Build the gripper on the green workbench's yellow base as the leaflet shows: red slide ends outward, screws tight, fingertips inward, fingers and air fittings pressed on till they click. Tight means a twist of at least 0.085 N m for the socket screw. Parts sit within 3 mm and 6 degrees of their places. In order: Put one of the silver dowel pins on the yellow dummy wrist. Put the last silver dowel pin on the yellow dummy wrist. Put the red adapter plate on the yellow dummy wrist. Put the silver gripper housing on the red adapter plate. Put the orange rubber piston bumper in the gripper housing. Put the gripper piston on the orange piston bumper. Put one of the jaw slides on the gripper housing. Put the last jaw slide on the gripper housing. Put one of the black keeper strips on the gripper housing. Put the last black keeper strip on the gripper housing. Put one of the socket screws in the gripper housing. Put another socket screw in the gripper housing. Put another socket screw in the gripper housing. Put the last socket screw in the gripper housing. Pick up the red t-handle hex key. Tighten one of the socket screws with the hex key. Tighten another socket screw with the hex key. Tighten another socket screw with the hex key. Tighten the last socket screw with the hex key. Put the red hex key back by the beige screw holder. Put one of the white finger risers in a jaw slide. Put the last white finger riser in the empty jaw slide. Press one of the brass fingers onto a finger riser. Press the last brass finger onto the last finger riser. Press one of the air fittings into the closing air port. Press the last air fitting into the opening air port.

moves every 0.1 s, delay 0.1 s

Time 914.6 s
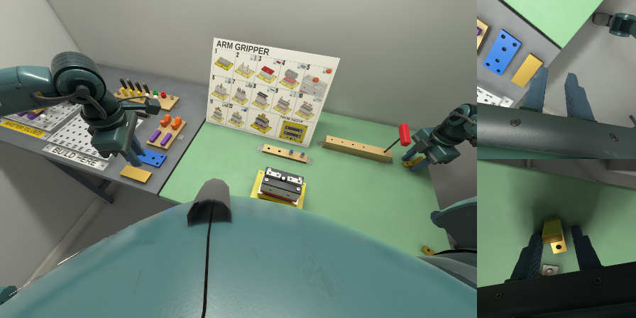C556 R651638341500600500508500400038e624559275 L438598314500600500513500401024e379536269 E494555

hold
hold
R499500500
hold
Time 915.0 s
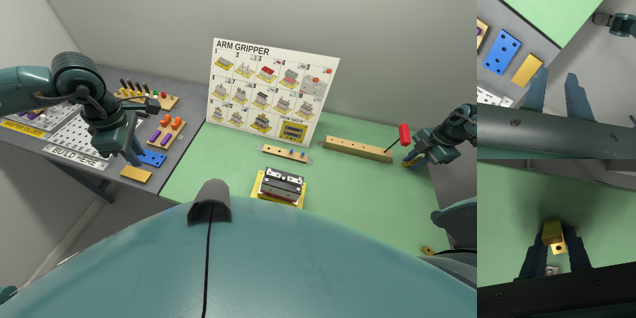C556 R651638341500600500508500400025e623559276 L438598314500600500513500401024e379536269 E494555

hold
hold
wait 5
R498479499500492500500
R497458499500484500500
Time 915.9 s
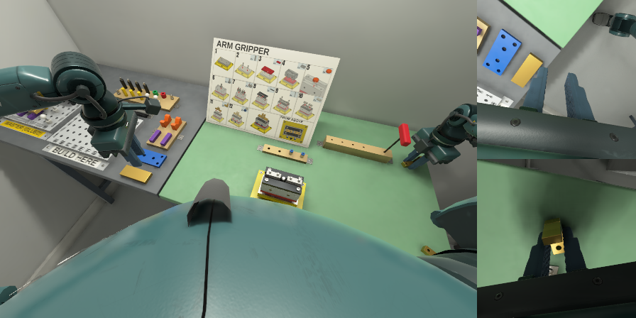C556 R651638341500600500509500400018e624559275 L438598314500600500513500401024e379536269 E494555

R497442499501476500500
R494439499500470500500
R489439499500467500500
R481443500499467501500
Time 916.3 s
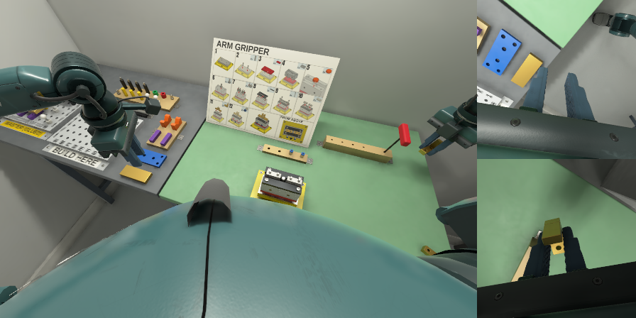C556 R648614340501600501545500411018e629549269 L438598314500600500513500401024e379536269 E494555

R467454501499467501500
R453467502500467501500
R442482502500467500500
R438493503500468500500
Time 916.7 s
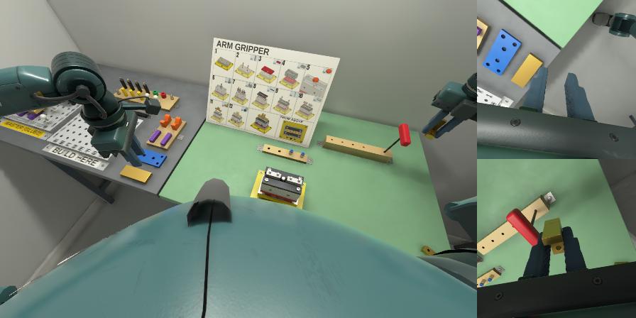C556 R633597340501600501581500442018e631543265 L438598314500600500513500401024e379536269 E494555

R437499504499467501500
R438501503499467501500
R436501500500467501500
R438500494500468501500
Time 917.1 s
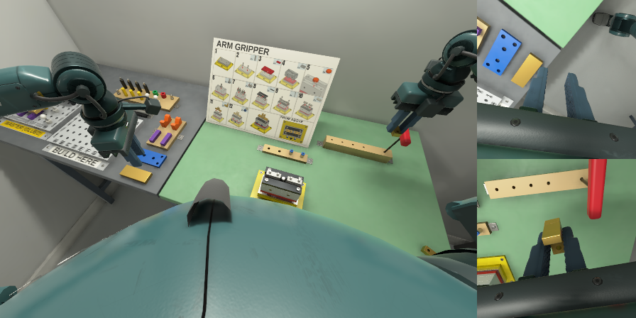C556 R610597341501600500598499480018e630546269 L438598314500600500513500401024e379536269 E494555

R442499483500468501500
R446500472500467500500
R451501462500467500500
R453501458499467501500
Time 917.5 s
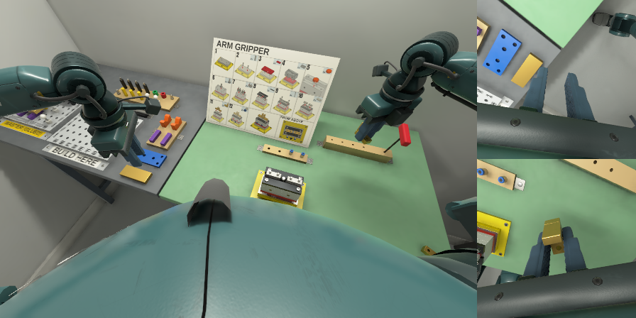C556 R583597332501600501594498534018e628549273 L438598314500600500513500401024e379536269 E494555

R452502461499468501500
R448504467499468501500e488510519
R443506475499468500500
R441507480499468500500
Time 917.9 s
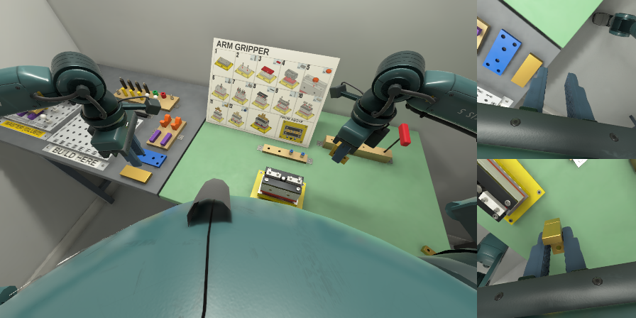C556 R562598317501600501568499573018e626551276 L438598314500600500513500401024e379536269 E494555

R444509484499469500500
R452512487500473501500
R470517492500484501500
R489520496
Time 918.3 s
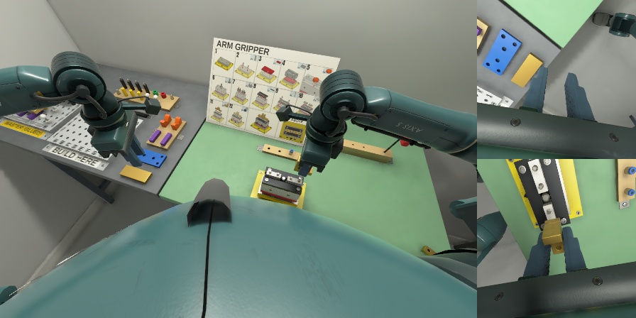C556 R542602311501600500536499593018e612561291 L438598314500600500513500401024e379536269 E494555

R499514499
R501505500500500500500
hold
hold
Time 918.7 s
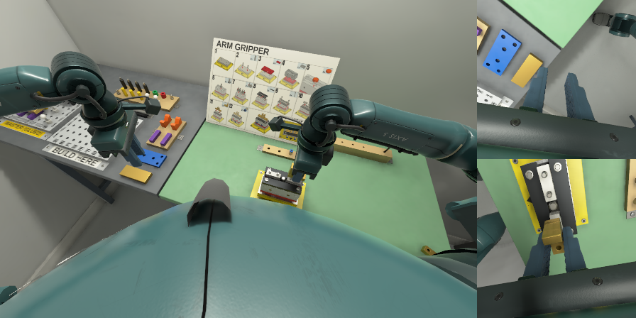C556 R539608310501600500531500595018e610564291 L438598314500600500513500401024e379536269 E494555

R500503501
R500507501
R499508501
R499506500
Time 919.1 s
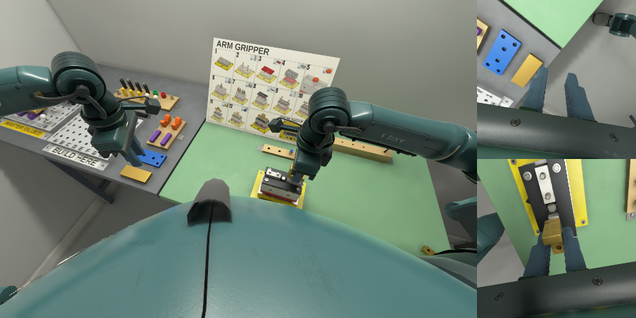C556 R539609311501600500531499595018e610564291 L438598314500600500513500401024e379536269 E494555

R500505500
R501505500
R501506500
R501508500500500499500
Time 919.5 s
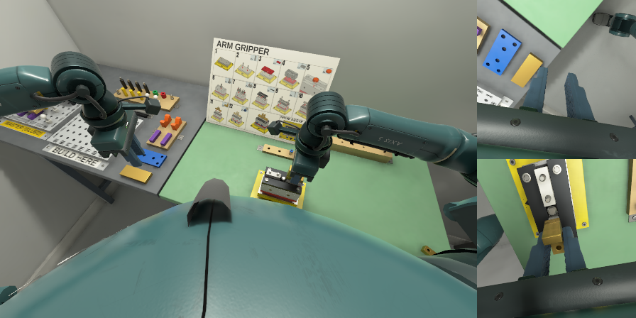C556 R539611311501600501531499595018e610565291 L438598314500600500513500401024e379536269 E494555

R501511500
R501513500
hold
hold
